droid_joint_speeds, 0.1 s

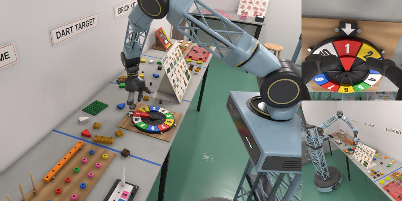R joints 15 59 -33 98 36 42 45, 553 -424 74, -15 1 -99, -35 -94 4, 47, tips 0 -36 158, 30 125 157, 0 34 160, -30 124 158. Torso joints 632. Base. Camera 521 734 826, -3 -85 -53, -100 0 6

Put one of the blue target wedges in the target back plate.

[0.26, -0.01, 0.33, -0.30, -0.30, -0.18, -0.99, 0.69, 0.000, 0.000, 0.000, 0.000, 0.000, 0.000, 0.000, 0.000, 0.000, 0.000, 0.000, 0.000, 0.000, 0.000, 0.000, 0.00]
